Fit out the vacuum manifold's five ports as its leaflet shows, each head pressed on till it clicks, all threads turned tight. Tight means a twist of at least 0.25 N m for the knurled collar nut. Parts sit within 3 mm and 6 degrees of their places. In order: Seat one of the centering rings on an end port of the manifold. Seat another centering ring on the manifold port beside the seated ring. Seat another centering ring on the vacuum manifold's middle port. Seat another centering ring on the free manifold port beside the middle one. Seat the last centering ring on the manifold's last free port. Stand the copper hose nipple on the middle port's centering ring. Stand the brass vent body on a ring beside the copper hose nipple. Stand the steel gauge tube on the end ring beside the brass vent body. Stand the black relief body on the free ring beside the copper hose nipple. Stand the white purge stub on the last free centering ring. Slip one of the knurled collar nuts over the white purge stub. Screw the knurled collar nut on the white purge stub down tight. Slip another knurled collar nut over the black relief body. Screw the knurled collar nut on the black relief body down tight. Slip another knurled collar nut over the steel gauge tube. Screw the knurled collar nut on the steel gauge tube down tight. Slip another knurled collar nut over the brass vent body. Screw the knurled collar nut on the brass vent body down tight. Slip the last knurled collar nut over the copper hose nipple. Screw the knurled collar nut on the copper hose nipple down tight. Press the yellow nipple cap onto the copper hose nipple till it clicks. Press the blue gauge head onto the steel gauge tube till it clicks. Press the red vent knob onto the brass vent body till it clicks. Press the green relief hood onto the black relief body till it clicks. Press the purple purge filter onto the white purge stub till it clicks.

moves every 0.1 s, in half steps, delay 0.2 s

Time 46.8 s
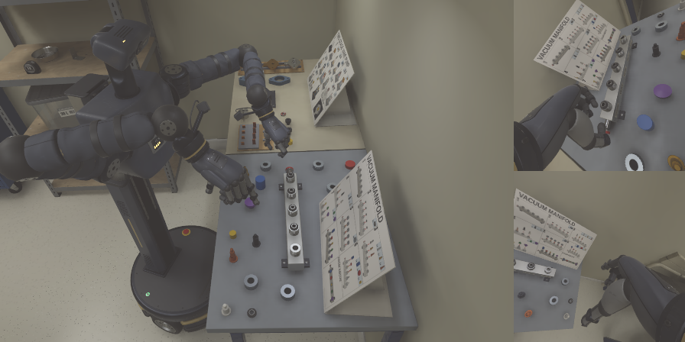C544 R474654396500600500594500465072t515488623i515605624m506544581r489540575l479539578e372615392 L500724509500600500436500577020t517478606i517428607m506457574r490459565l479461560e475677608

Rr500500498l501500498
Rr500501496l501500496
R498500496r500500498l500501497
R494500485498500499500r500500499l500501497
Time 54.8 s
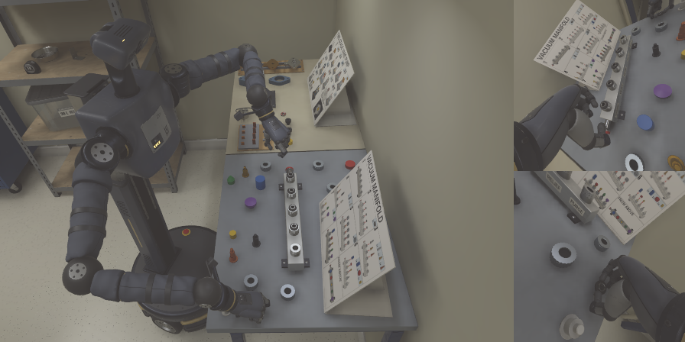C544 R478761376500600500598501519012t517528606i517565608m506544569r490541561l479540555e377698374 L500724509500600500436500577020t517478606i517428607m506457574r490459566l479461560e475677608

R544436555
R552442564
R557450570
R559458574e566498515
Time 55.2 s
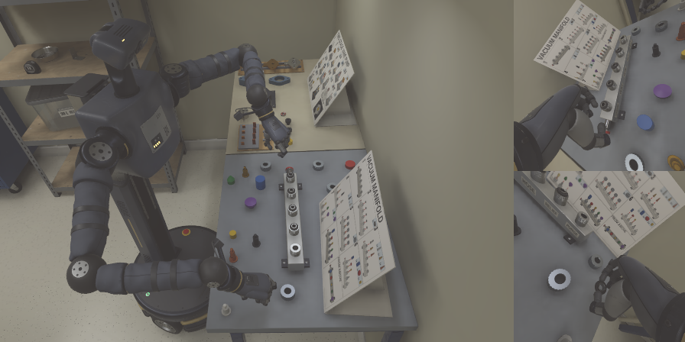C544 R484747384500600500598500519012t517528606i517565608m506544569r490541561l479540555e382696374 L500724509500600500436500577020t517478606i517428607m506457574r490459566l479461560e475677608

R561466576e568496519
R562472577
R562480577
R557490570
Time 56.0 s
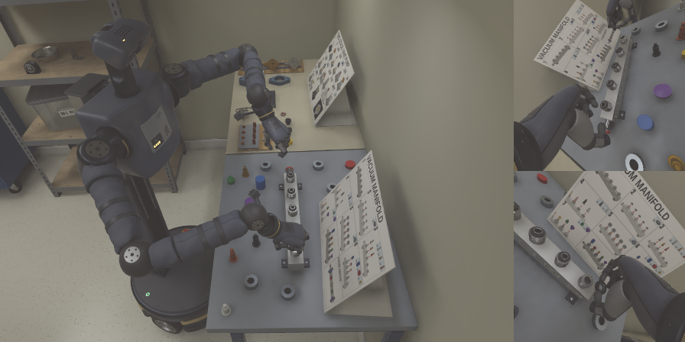C544 R510735415499600500598501519012t517528606i517565608m506544569r490541561l479540555e411697384 L500724509500600500436500577020t517478606i517428607m506457574r490459565l479461560e475677608

hold
hold
hold
R497512500
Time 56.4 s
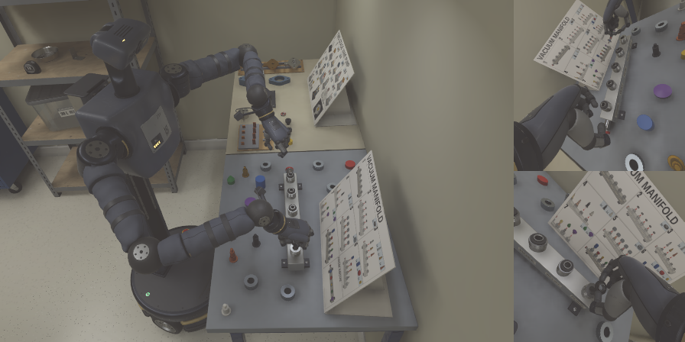C544 R512738419500600500598500519012t517528606i517565608m506544569r490541561l479540555e414698387 L500724509500600500436500577020t517478606i517428607m506457574r490459565l479461560e475677608

R496524502
R497528500
R498524499
R500518500
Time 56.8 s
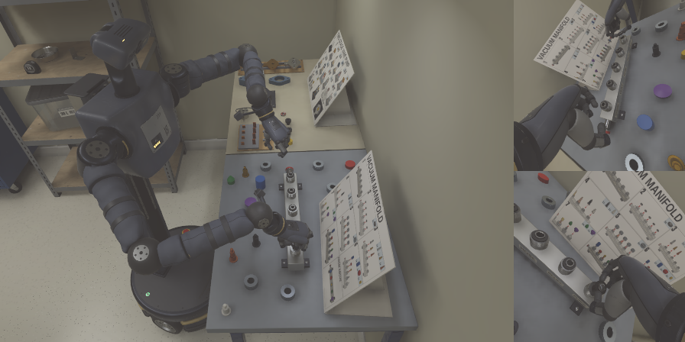C544 R512741419500600500598500519012t517528606i517565608m506544569r490541561l479540555e414699387 L500724509500600500436500577020t517478606i517428607m506457574r490459565l479461560e475677608

R499514502
hold
hold
Ri500498499
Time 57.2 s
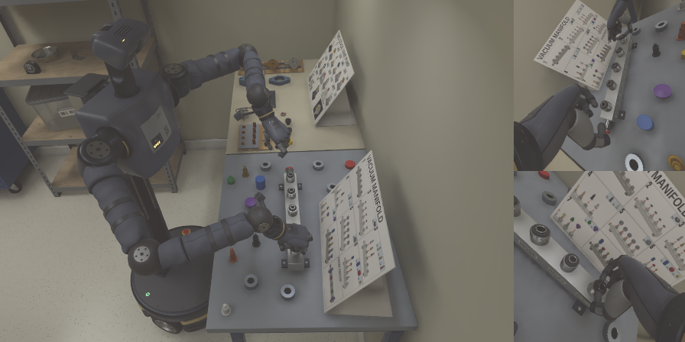C544 R512744419500600500598500519012t517528606i517565608m506544569r490541561l479540555e413701387 L500724509500600500436500577020t517478606i517428607m506457574r490459565l479461560e475677608

Ri500499500
Rt500499500i500501500
Rt500497500i500502500
Rt500496501i500504500
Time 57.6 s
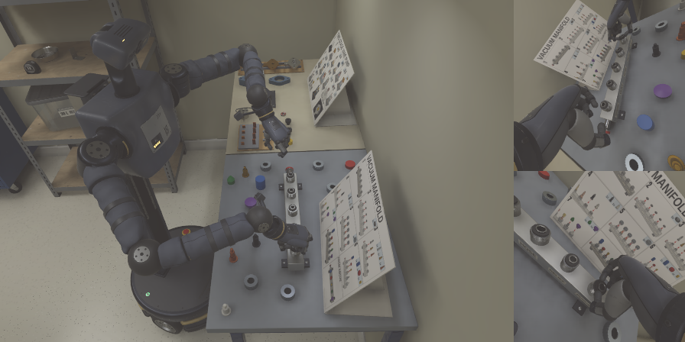C544 R512744419500600500598500519012t517528606i517565608m506544569r490541561l479540555e413701387 L500724509500600500436500577020t517478606i517428607m506457574r490459565l479461560e475677608

Rt499495500i499505500
Ri499506500m500500503r500500502l500500502
Rt500498500i499505500m500500504l500499503
Ri500502500m500500504r500499503
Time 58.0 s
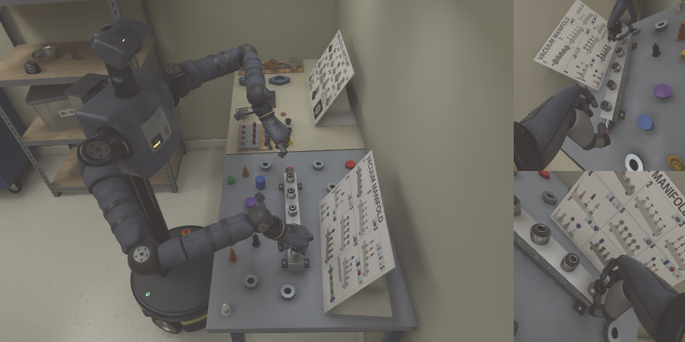C544 R512745419500600500598500519019t516523606i517570608m506544569r490541561l479540555e413701387 L500724509500600500436500577020t517478606i517428607m506457574r490459565l479461560e475677608

Rm500500503r500500502l500499502
Ri500499500r500500502
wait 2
R500480500
R500460500l501500501
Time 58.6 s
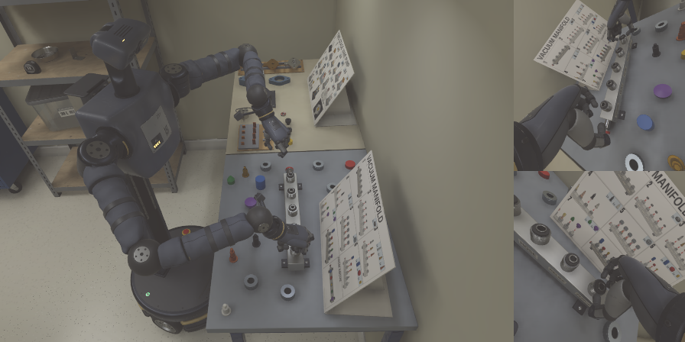C544 R512745419500600500598500519021t517522607i517572608m506544574r490540565l478539559e413701387 L500724509500600500436500577020t517478606i517428607m506457574r490459565l479461560e475677608

R500452500
R500458500e503476492
R500474500
hold
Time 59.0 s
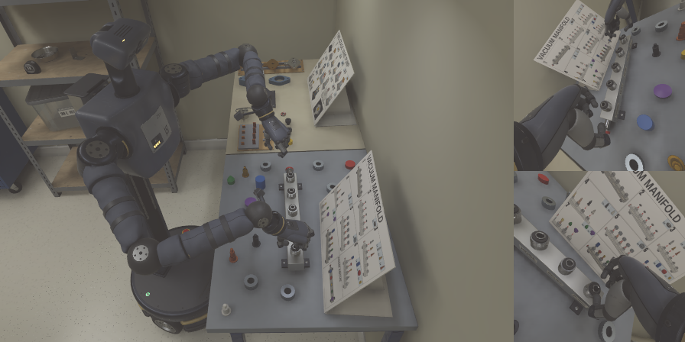C544 R512738419500600500598500519021t517522607i517572608m506544574r490540565l479539560e414699387 L500724509500600500436500577020t517478606i517428607m506457574r490459565l479461560e475677608

R500500500500500500500
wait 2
Rt500498504i500504506m500500504
Rt501490513i501514515m499505523
Rt501478517i503525516m499528544
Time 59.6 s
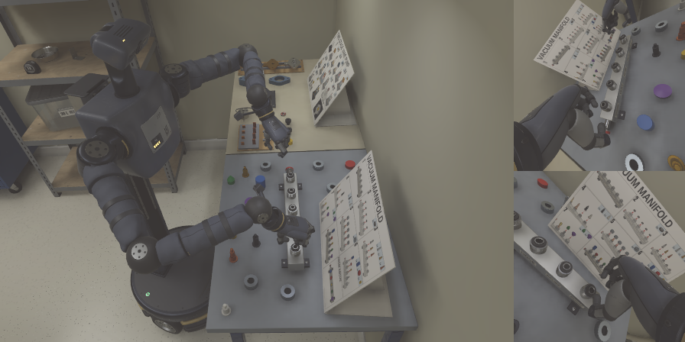C544 R512735419500600500598500519021t517522607i517572608m506544574r490540566l479539560e414696386 L500724509500600500436500577020t517478606i517428607m506457574r490459565l479461560e475677608

Rt501471512i506524510m500554544
Rt500477503i506517501m501551525
Rt497488499i504508499m502536506
hold
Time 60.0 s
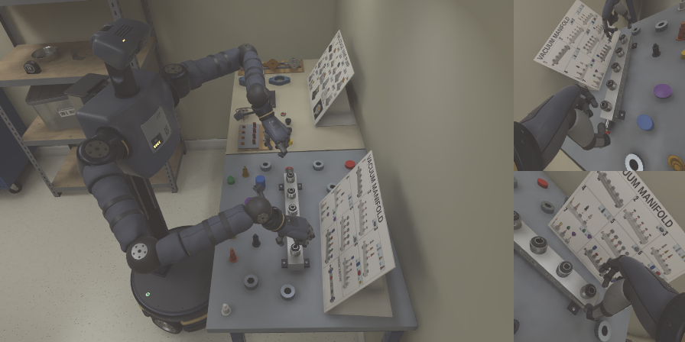C544 R512735419500600500598500519069t518500624i519598625m505570619r490540566l479539560e414696386 L500724509500600500436500577020t517478606i517428607m506457574r490459565l479461560e475677608

hold
Rm500502500
R497498500t500503501i500496501m500496500
R482492501500498500500t500512501i500488501m500488500
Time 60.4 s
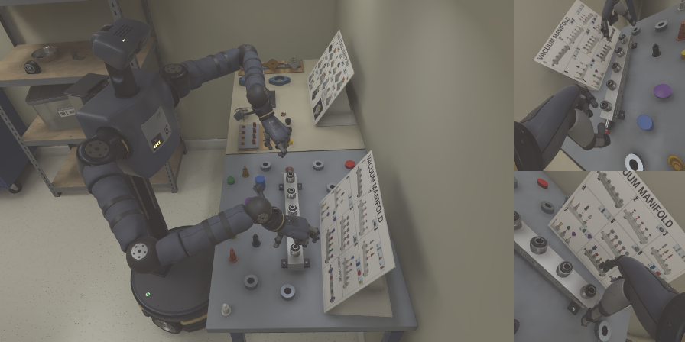C544 R512735419500600500598500519096t515488623i523604625m507605625r490540566l479539560e414696386 L500724509500600500436500577020t517478606i517428607m506457574r490459565l479461560e475677608

R460486503500496500500t500515501m500488500
R434490505500494500500t500512500i501493499m500488500
R412496507500492500500t500510500i501493499m500488500
R402500507500490500500t500513500i500490500m500488500
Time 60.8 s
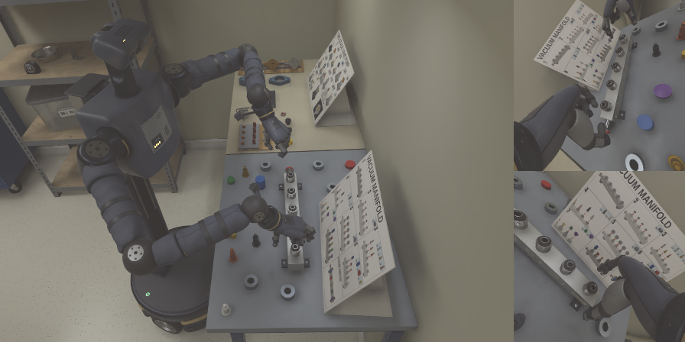C544 R508733419500600500598500520080t515499625i523593626m507596625r490540566l479539560e411696384 L500724509500600500436500577020t517478606i517428607m506457574r490459566l479461560e475677608

R400504507500490500500t500513500i500489500m500488500
R400508507502490501500t500511500i500489500m500488500
R401512508502490501500t500509500i500489500m500490500
R404518508502490501500t500502500i500495500m500495500
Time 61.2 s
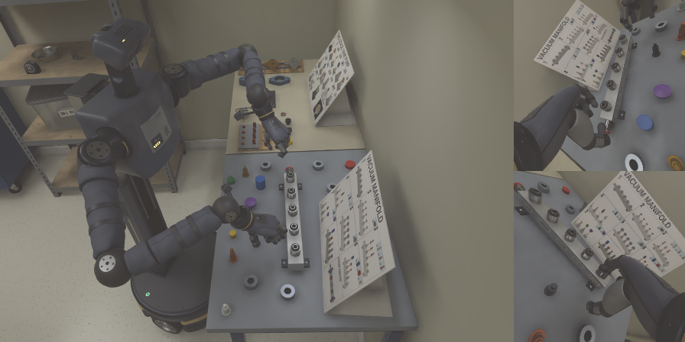C544 R487733421501600499596499527053t515514625i524583626m507581625r490540566l479539560e394696376 L500724509500600500436500577020t517478606i517428607m506457574r490459565l479461560e475677608

R411524508502490501500t500502500i500495500m500497500
R434530505500492503500t500501499
R460530503t501511498i499493499m500494499r500500499l500500498
R483520502500498500500t500504499i500497499m500498499r499500500l500500499
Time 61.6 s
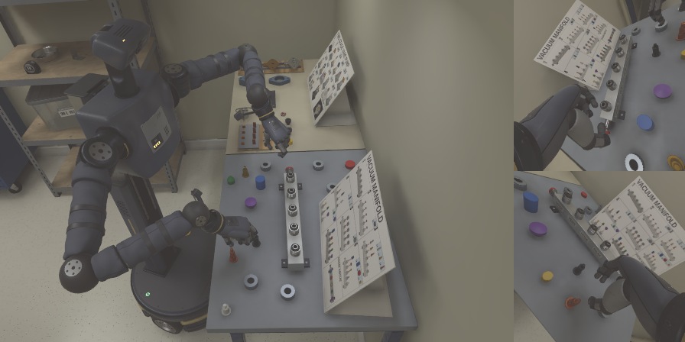C544 R467737423501600500594499534037t515520625i524573626m507572625r490540566l479539560e376693372 L500724509500600500436500577020t517478606i517428607m506457574r490459565l479461560e475677608

Rt501511498i499494498m500495498r500500498l500500498
Rt499496501i500503500m500503500r500500501l500500501
Rm500503501
R500502500i501504501
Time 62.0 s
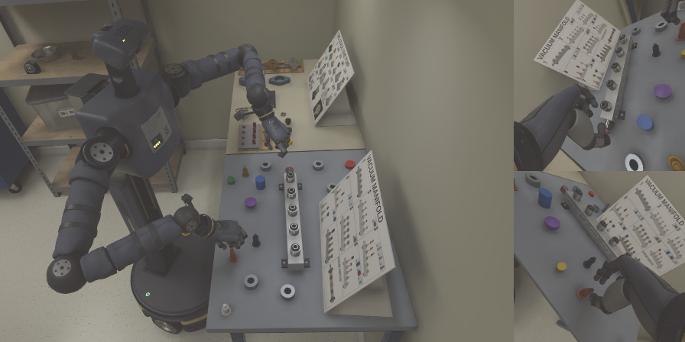C544 R461741423501600500593500536024t516528623i523567624m507567624r490540565l479539558e371692372 L500724509500600500436500577020t517478606i517428607m506457574r490459565l479461560e475677608

R500516500e503496500
R501530498e502502501
R501540498
R500548500502500501500
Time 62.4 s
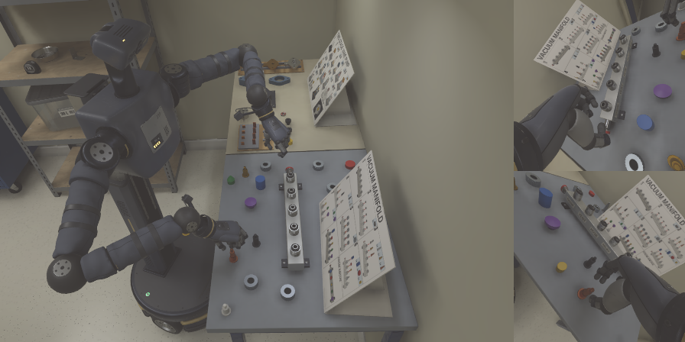C544 R461743423500600500593500536032t515523624i524570625m507570625r490540566l479539560e371692372 L500724509500600500436500577020t517478606i517428607m506457574r490459565l479461560e475677608

R497546500
R498540499
R500528500
R500520500
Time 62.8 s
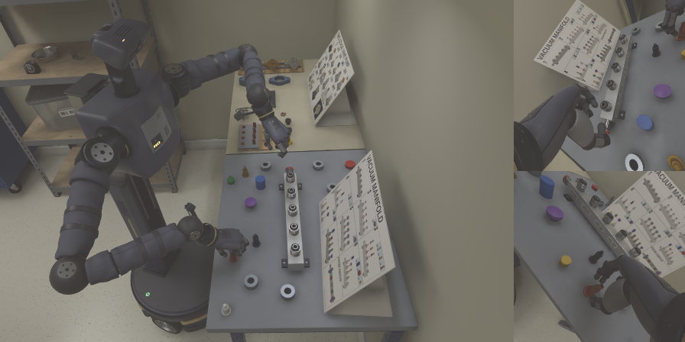C544 R461752423500600500593500536032t515523624i524570625m507570625r490540566l479539560e371695373 L500724509500600500436500577020t517478606i517428607m506457574r490459565l479461560e475677608

hold
hold
R500500500
hold
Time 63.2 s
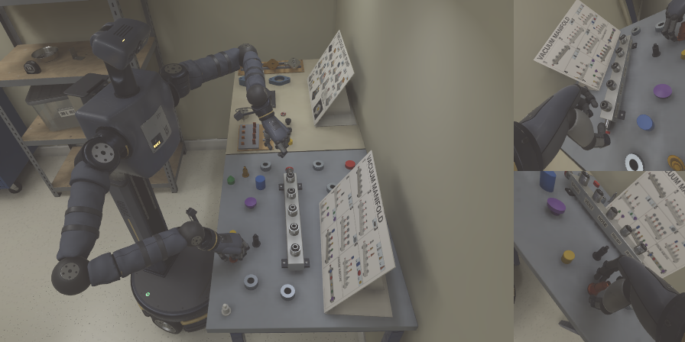C544 R461757423500600500593500536032t515523624i524570625m507570625r490540566l479539560e371697373 L500724509500600500436500577020t517478606i517428607m506457574r490459565l479461560e475677608

Rt500504500i500497500m500496500
Rt500505500i500496500m500495500
Rt500505500i500496500m500495500
Rt500504500i500496500m500495500
Rt500504500i500496500m500495500
Rt500504500i500496500m500495500
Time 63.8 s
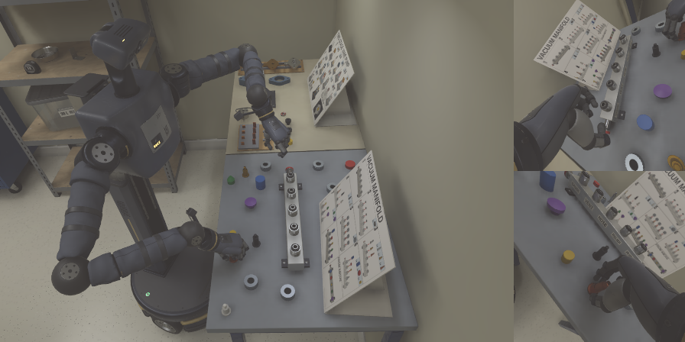C544 R461757423500600500593500536024t515528624i524567625m507565625r490540566l479539560e371697373 L500724509500600500436500577020t517478606i517428607m506457574r490459565l479461560e475677608

Rt500504500i500495500m500495500
Rt500499500i500495500m499500500
Ri500495500
Rm500500499
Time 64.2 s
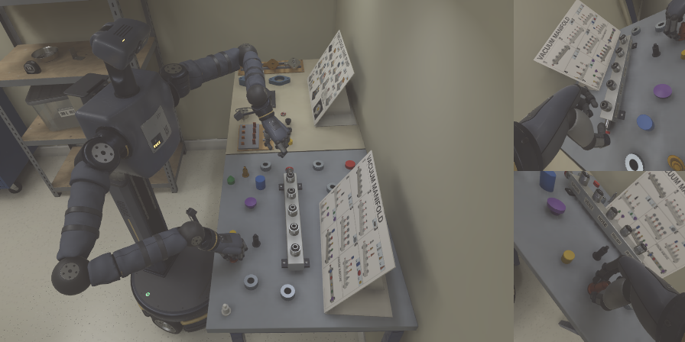C544 R461757423500600500593500536015t515531625i524562625m507561626r490540566l479539560e371697373 L500724509500600500436500577020t517478606i517428607m506457574r490459565l479461560e475677608

Rt501509498i499499499m500496499r500500499l500500499
Rt501512497i499497498m500494498r500500497l500500497
R500498500t501510498l501500497
R502482501t500510498i499495499m500494498r500500497
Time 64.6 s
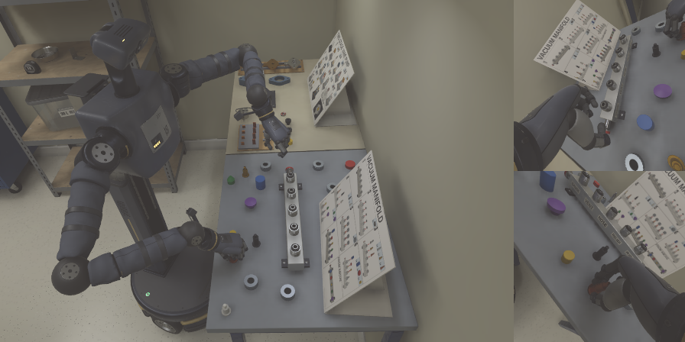C544 R461757423500600500593500536014t515530624i524558625m506560625r490540566l479539559e371697373 L500724509500600500436500577020t517478606i517428607m506457574r490459565l479461560e475677608

R506464505t500511497i499495498m500493497r500500497l501501498
R521446516t500512496l500500498
R538432526i499495498r500500497l500500498
R554430538m500492497r500500497l500500498
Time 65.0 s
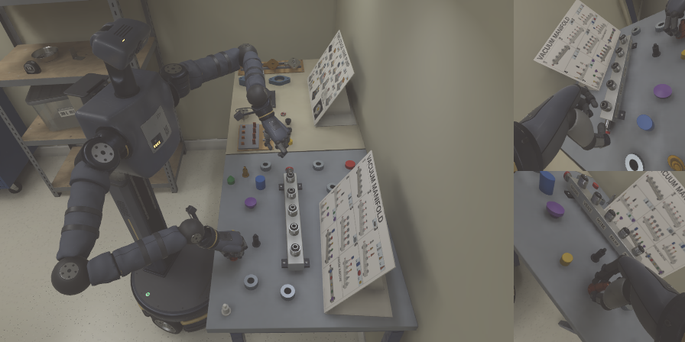C544 R462753423500600500593500536012t515532624i524558625m506560625r490540562l479539556e371696373 L500724509500600500436500577020t517478606i517428607m506457574r490459566l479461560e475677608

R567438548l500501498
R573446552t501513497r500501498l500501498
R575454554t501513496l500501498e601502528
R578460556t501514496m499492496r499501498
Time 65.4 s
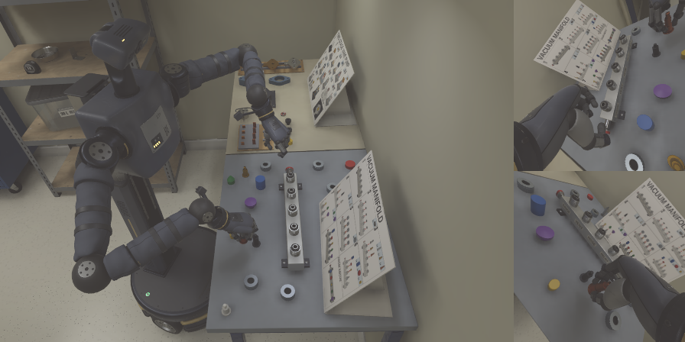C544 R473739431500600500593500536012t515532624i524558625m507560625r491540559l479540553e386697375 L500724509500600500436500577020t517478606i517428607m506457574r490459565l479461560e475677608

R580466557r499501499l500501499
R582472557t501515495i499494498m499491496
R582478557t501516495r500502499
R580486557m500491496
